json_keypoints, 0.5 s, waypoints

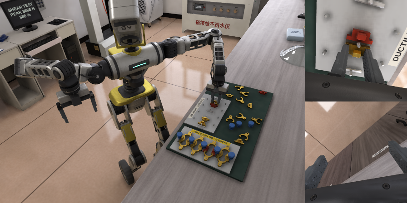R 292 -362 297, 0 0 -100, 0 100 0, 110. L 316 361 43, 0 0 -100, -88 -48 0, 26. Base. Camera 1043 -392 881, -70 34 -63, 49 87 -8
{"right": {"points": [292.4, -361.8, 416.9, 292.3, -426.9, 297.0, 292.4, -296.9, 296.8]}, "left": {"points": [316.0, 361.1, 162.9, 295.5, 349.9, 42.9, 336.1, 371.8, 42.9]}, "base": [0.0, 0.0, 0.000]}

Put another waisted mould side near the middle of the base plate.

{"right": {"points": [292.7, -361.5, 416.8, 292.6, -426.7, 297.0, 292.7, -296.7, 296.7]}, "left": {"points": [315.4, 365.4, 179.2, 295.2, 354.5, 59.2, 335.5, 376.9, 59.3]}}
